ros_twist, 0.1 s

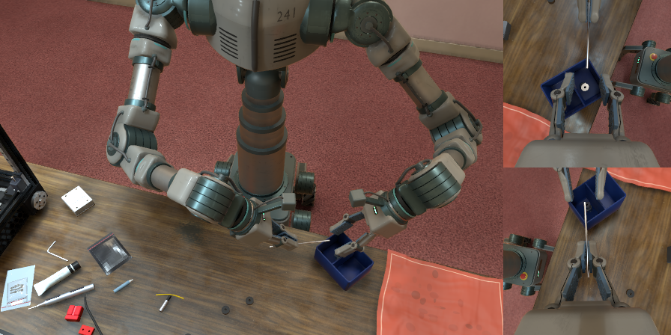R 479 126 80, -16 65 -74, 98 22 -2, 2. L 453 231 71, 15 -61 -78, -97 -23 -1, 40. Base. Camera 890 121 793, -64 -11 -76, -16 99 -1

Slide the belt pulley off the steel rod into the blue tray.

right_twist: {linear: {x: 0.013, y: -0.075, z: 0.001}, angular: {x: -0.01, y: 0.01, z: -0.17}}
right_gripper: {position: 0.000}
left_twist: {linear: {x: -0.004, y: 0.029, z: 0.051}, angular: {x: 0.00, y: 0.00, z: 0.00}}
left_gripper: {position: 0.040}
cmd_vel: {linear: {x: 0.000, y: 0.000}, angular: {z: 0.00}}
